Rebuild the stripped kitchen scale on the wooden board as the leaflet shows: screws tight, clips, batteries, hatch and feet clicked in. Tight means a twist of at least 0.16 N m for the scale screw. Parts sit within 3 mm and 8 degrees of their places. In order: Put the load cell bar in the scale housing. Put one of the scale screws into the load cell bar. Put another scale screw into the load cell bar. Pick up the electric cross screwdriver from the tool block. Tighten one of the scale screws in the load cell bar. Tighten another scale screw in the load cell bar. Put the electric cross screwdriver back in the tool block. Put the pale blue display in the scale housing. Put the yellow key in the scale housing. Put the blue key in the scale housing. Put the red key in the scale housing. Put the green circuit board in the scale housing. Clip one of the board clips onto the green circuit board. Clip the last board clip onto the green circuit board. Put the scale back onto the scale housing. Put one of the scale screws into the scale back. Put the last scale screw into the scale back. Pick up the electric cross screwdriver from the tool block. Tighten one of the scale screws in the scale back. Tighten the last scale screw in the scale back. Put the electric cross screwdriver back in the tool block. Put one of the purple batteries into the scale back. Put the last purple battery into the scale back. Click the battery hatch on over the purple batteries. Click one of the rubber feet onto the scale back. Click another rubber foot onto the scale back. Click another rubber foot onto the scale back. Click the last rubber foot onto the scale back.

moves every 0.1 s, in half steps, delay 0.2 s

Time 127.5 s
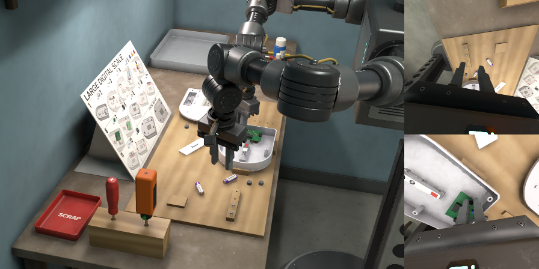C532 R543729607500600500440500580011e556631659 L522692508508599511416500555030e554610453

hold
R500504500
R500500500500500500514
R500500500500500500506
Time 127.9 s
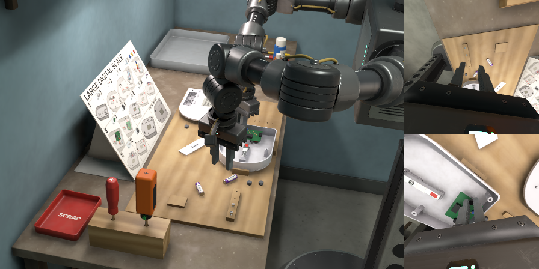C532 R543729607500600500440500580011e556631659 L522692508507599511416500555030e554610453

hold
hold
hold
hold
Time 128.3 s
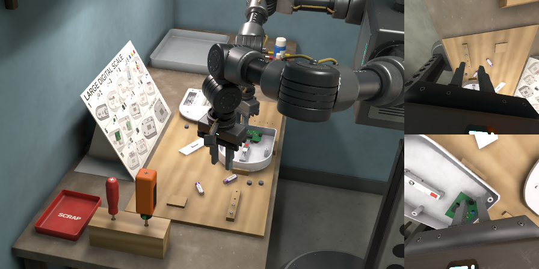C532 R543729607500600500440500580017e556631659 L522692508508599511416500555030e554610453

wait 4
R502484500
R498468502500500500503
R482464518500492500500
R464470539500484500500
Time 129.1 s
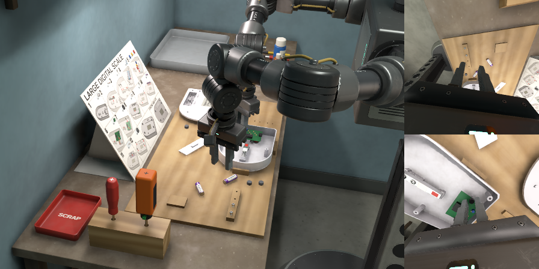C532 R543727607500600500440500580017e556630659 L522692508508599511416500555030e554610453

R445478561502476500500
R433486575502470500500
R427494580500468502500
R425496580500468502500
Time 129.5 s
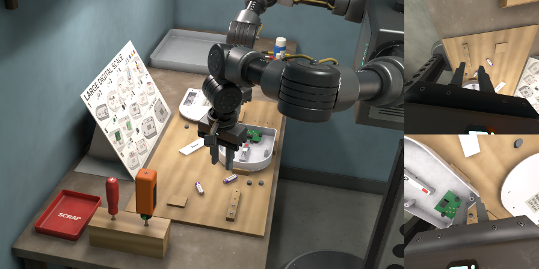C532 R534721616500600501430499571020e557624664 L522692508507599511416500555030e554610453

R427502580502468502500
R425506580502468502500
R425510580500466502500
R425512580500466504500
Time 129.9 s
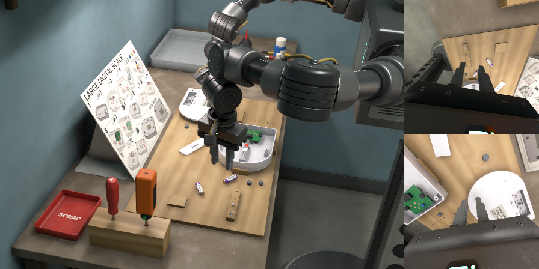C532 R520720631499600501417499555020e558622670 L522692508507599511416500555030e554610453

R427516578500468504500
R431516575500470504500e491540479
R441516564500474502500e491548473 Le500498500
R454516550502480502500e490548465
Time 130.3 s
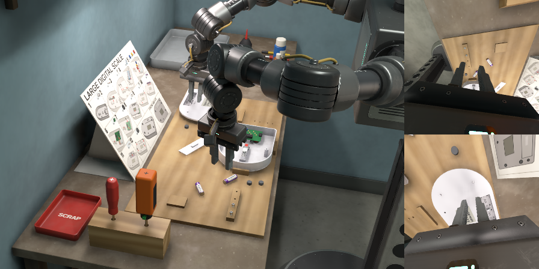C532 R503723650497600501405497531020e558625669 L522692508507599511416500555030e554610453

R468514532502484502500e496538468
R480504519500490502500e495526478
R493508509e499518488
R499510504
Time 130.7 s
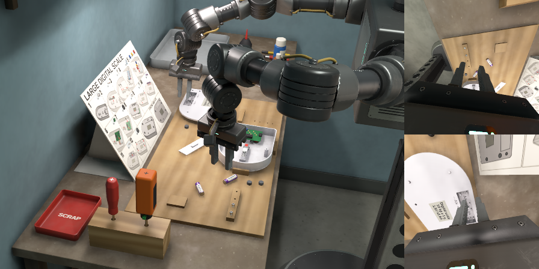C532 R494726660496600501402496518020e556634662 L522692508508599511416500555030e554610453

hold
hold
R500500498
hold
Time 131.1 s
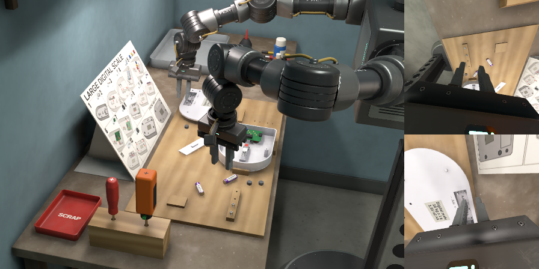C532 R493728660496600500402496517020e556637661 L522692508507599511416500555030e554610453

hold
hold
R504512501499504494500
R506522501499506492500
R504524498499504494500
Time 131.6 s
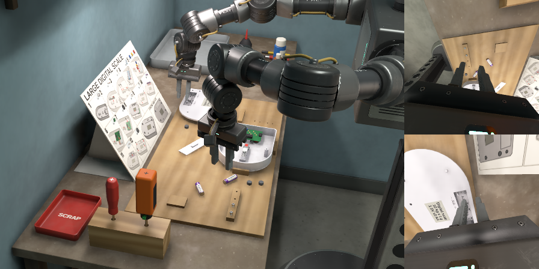C532 R493728660496600500402496517020e556637661 L522692508508599511416500555030e554610453

R500518500
R500512500
hold
hold
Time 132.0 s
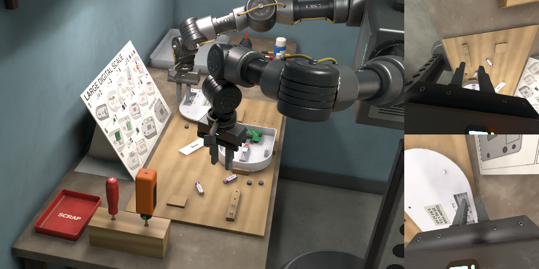C532 R494732660500600500402500520020e556643654 L522692507508599511416500555030e554610453

R500498500500500500480
hold
hold
hold
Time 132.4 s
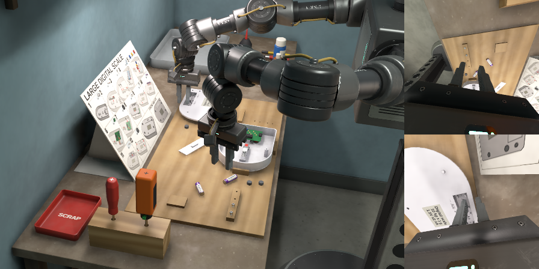C532 R494733660500600500402500520020e556644654 L522692508507599511416500555030e554610453

R502500502
hold
hold
hold
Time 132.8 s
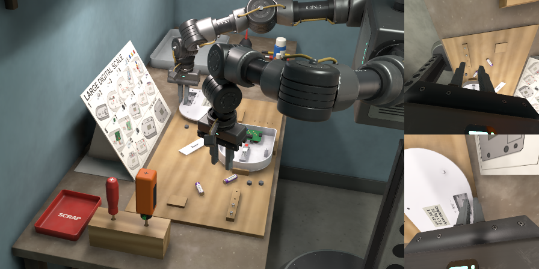C532 R494732660500600500402500520008e556644654 L522692508508599511416500555030e554610453

R500478500
R501454496
R515432478500502500500
R532428452
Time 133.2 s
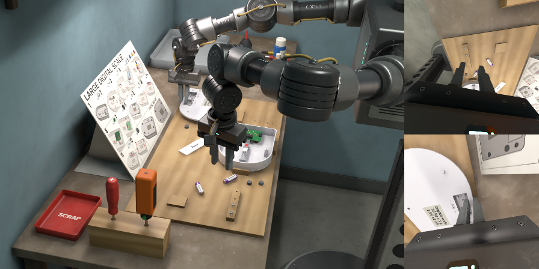C532 R494731660500600500402500520008e556642655 L522692508508599511416500555030e554610453

R545444426
R553470409
R556484400
R556490400
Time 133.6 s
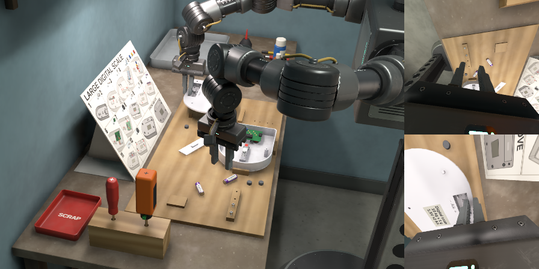C532 R498719654499600500402499521008e557628665 L522692508508599511416500555030e554610453

R558494402
R560496402
R558498402500502498500e493486461
R556502402
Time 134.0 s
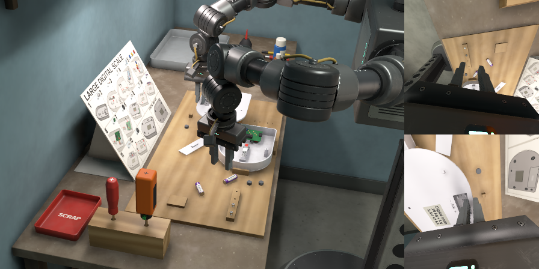C532 R511716630499600500402499521008e557625665 L522692508508599511416500555030e554610453

R556504402 L500500500
R553506407
R546508420e495496444
R539508437e498488448
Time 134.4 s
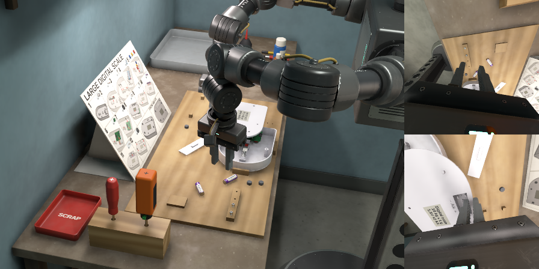C532 R522717610499600500402499522008e555624656 L522692508508599511416500555030e554610453

R527504458
R517502474
R507504489
R502508498
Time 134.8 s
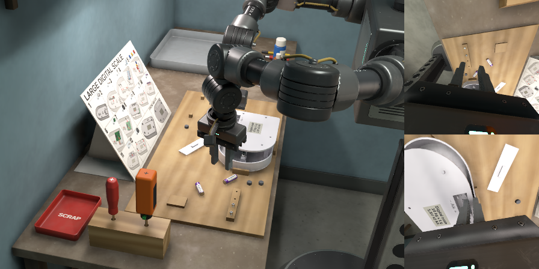C532 R530718596499600501402499522008e555623646 L522692508508599511416500555030e554610453

hold
R502500500500500498500
R502498500
hold
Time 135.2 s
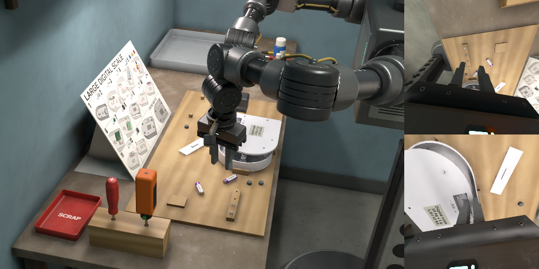C532 R531720595499600500402499522008e554624645 L522692508508599511416500555030e554610453

hold
R493500495498502498500
R487500490498502496500
R484500488
R484502488500500496500
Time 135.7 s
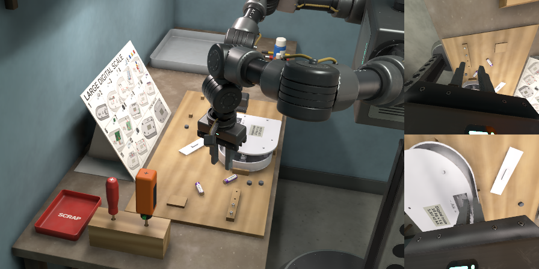C532 R531720594500600500402500522008e554625644 L522692508508599511416500555030e554610453

R491512493
R498522496
R500522502
R500514502
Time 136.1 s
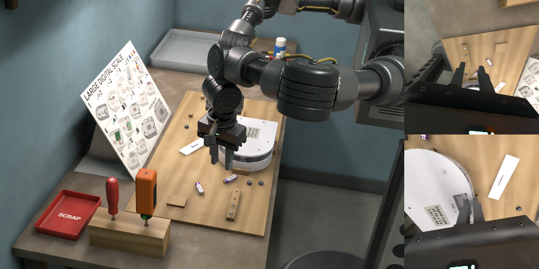C532 R528720592502600499403502523008e554626640 L522692508508599511416500555030e554610453

R502510500
R502510500
R502506500
hold
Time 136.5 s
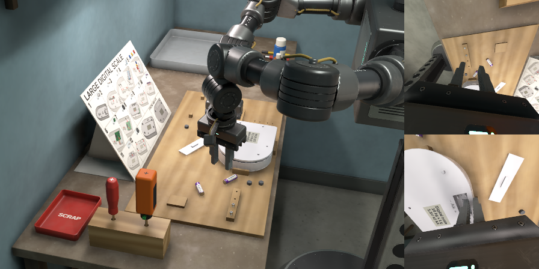C532 R527725592502600499403502523008e554629640 L522692508508599511416500555030e554610453

hold
R500502500500500500514
R500500500500500500507
hold
R500496500
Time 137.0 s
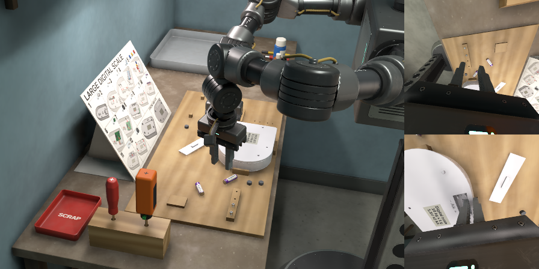C532 R527726592502600499403502522009e554630640 L522692508508599511416500555030e554610453

R500480500500500502500
R500464500500500504500
R500470502500500504500
R500488502
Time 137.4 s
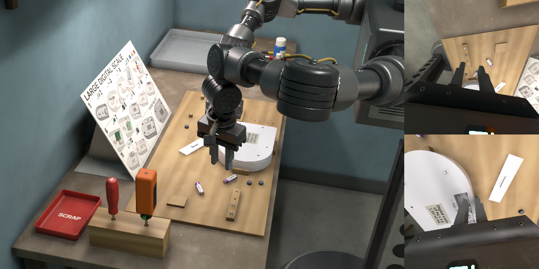C532 R527723592501600499403501522015e554628640 L522692508508599511416500555030e554610453

hold
hold
R539504493500500500484
R579506486
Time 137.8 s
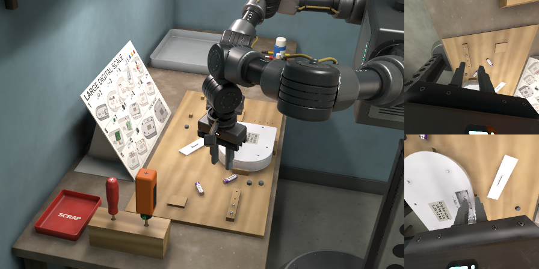C532 R527721592500600500403500522015e554626641 L522692508508599511416500555030e554610453

R597508482
R589508485
R555512489
R520516496
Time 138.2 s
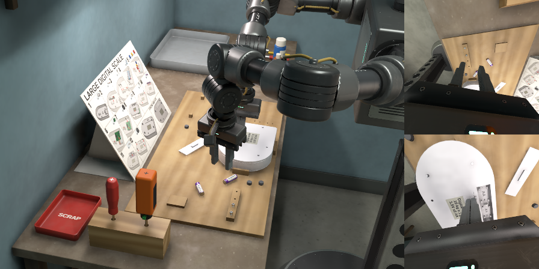C532 R543722589499600500403499522000e554627643 L522692508508599511416500555030e554610453

R502518500
R500514502
R500508502
hold
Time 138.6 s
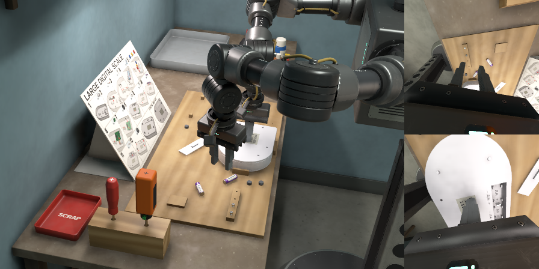C532 R547725588500600500403500522000e554629643 L522692508508599511416500555030e554610453

hold
hold
R500490502 L507522507498504500490
R501472506500500500530 L516546514496508502500
R504458530502498500500 L525570521493510505500
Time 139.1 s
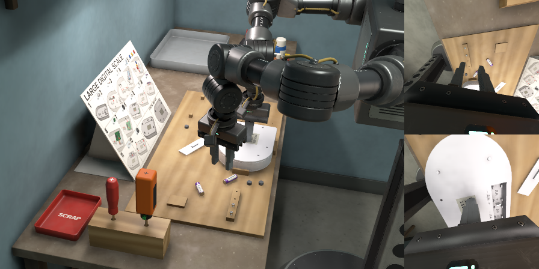C532 R547725588500600500403500522000e554629643 L522692508507599511416500555030e554610453

R509458559504494500500e504456550 L531586526491512507500
R513456587504490500500e511434569 L534594530491514507500
R515454605504486498500e518428580 L532592530493514507500
R516452615506486497500 L529580525495510507500
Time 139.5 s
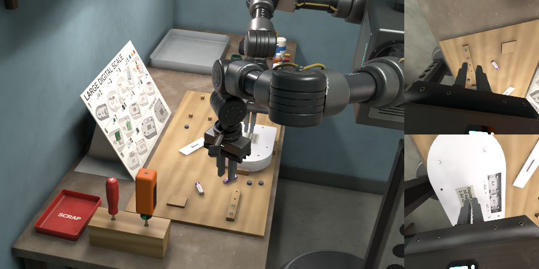C532 R548718594500600501402500521013e555623648 L527706511505600506420500561020e549616457

R518454615506486497500 L523566519495508507500
R518456613506486499500 L516546512497506504500
R518460613506486499500 L509528507498504502500
R516462615506486499500 L504516501e495506509
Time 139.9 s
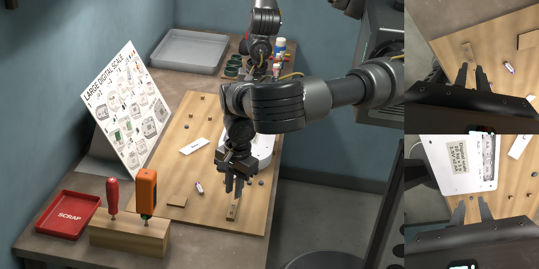C532 R551708617500600504401500511030e560610667 L533723517501600501426500567020e542625464

R516464613508486497500 L502510500
R516466613508486499500 L500506500
R518468613506486499500e565470583
R518472611506488499500e568476578 L500500500
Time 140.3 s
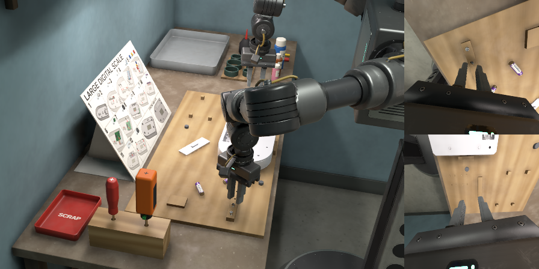C532 R555700641500600508400500500030e570603687 L534728518500600500427500568020e541628466

R515476605506488499500e567482570
R512482581504490500500e554480548
R507488554504494500500e535474524
R503494524e515482506
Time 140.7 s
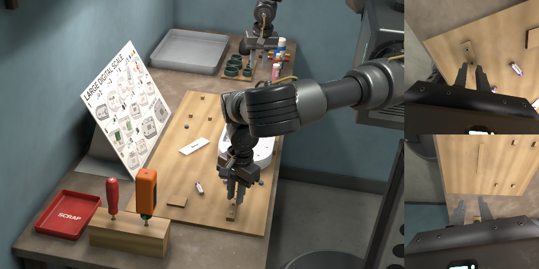C532 R559694664499599512400500491030e584598704 L534728518500600500427500568020e541628466

Re504492500
hold
hold
R500500502
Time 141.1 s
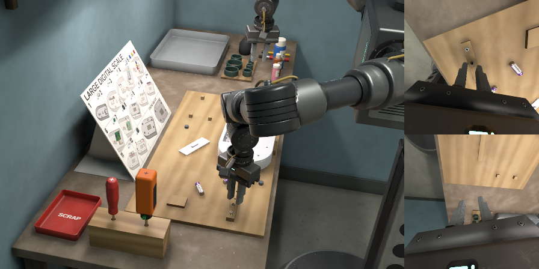C532 R560692671499599514401500488030e589595707 L534728517500600500427500568020e541628466

hold
L500502500
L500514498
L498522496
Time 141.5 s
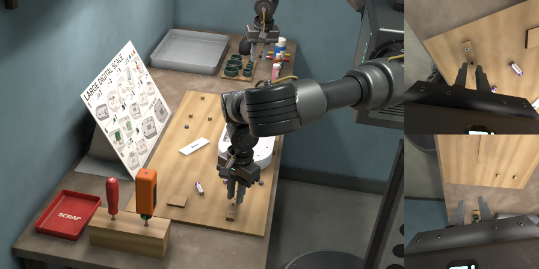C532 R560692671499599514401500488030e589594707 L534728518500600500427500568020e541628466

L500518496
hold
hold
L500500500500500500480
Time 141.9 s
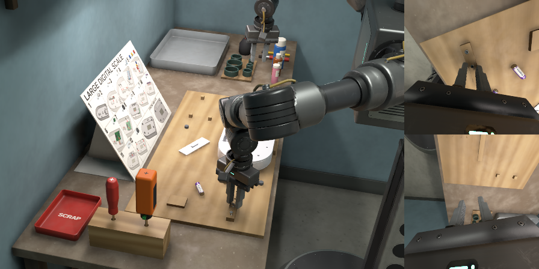C532 R559692671499599514401500488030e589594707 L533732517500600500427500568020e541630466

hold
hold
hold
hold
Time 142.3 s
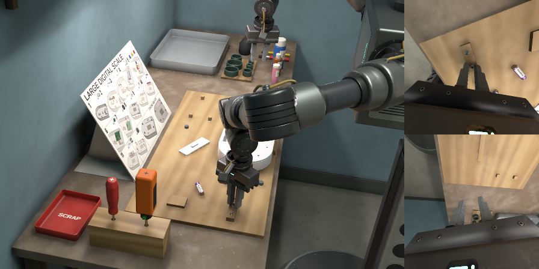C532 R560692671499599514401500488030e589594707 L533732517500600500427500568009e541630466

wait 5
L500484500
L500468500
L500460500
L502464504
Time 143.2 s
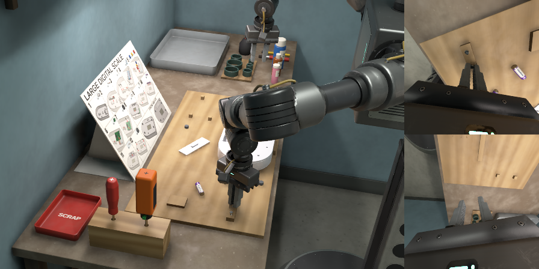C532 R559692671499599514401500488030e589594706 L533731517500600500427500568008e541630466

L511468523
L522472546
L533470572e464474569
L541468590e458470588
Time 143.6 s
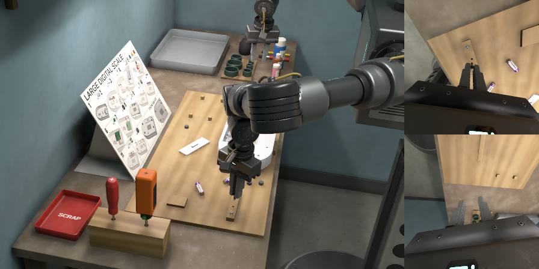C532 R560692671499599514401500488030e589594706 L534724518500600500427500568008e541625466

L544468597e458470604
L544468597e465476607
L546472595e472478614
L546480593
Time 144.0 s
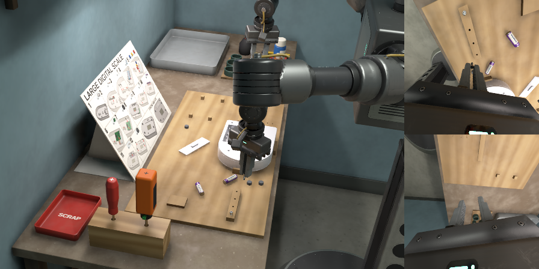C532 R559692671499599514401500488030e589595706 L542717536500600500427500568008e533619483

L544488595
L546500597
L544506595
L541510590
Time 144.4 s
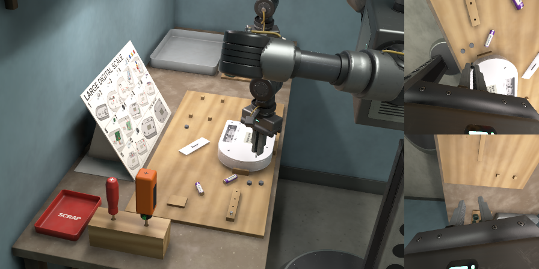C532 R559692671499599514401500488030e589594706 L552712556500600500427500568008e528616508

L535512574
L529514559e509510573
L519514540
L511516523
